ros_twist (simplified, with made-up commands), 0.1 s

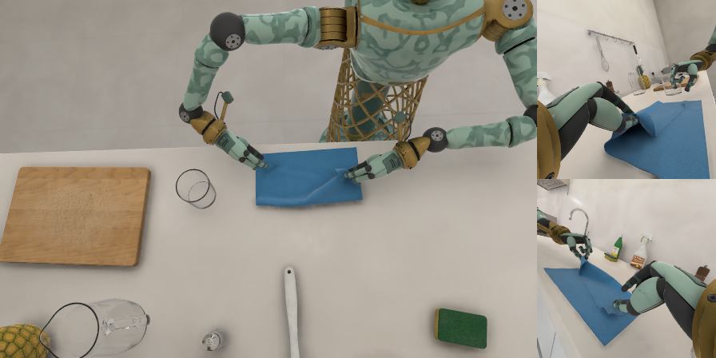R 325 -350 55, 13 65 -75, 81 36 46, 10, tips 12 24 105, 13 56 106, 6 36 62. L 365 -145 55, 2 -78 -63, -67 46 -59, 0, tips 14 -32 104, 14 -45 104, 6 -37 56. Camera 654 -245 923, -31 -10 -95, -1 99 -10

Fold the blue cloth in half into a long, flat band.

right_twist: {linear: {x: -0.008, y: 0.032, z: -0.070}, angular: {x: -0.29, y: 0.53, z: 0.12}}
right_gripper: {position: 0.019}
right_thumb: {thumb_x: 0.000, thumb_y: 0.000, thumb_z: 0.000}
right_index: {index_x: 0.000, index_y: 0.000, index_z: 0.000}
right_middle: {middle_x: 0.000, middle_y: 0.000, middle_z: 0.000}
left_twist: {linear: {x: 0.000, y: 0.000, z: 0.000}, angular: {x: 0.00, y: 0.00, z: 0.00}}
left_gripper: {position: 0.000}
left_thumb: {thumb_x: 0.000, thumb_y: 0.000, thumb_z: 0.000}
left_index: {index_x: 0.000, index_y: 0.000, index_z: 0.000}
left_middle: {middle_x: 0.000, middle_y: 0.000, middle_z: 0.000}
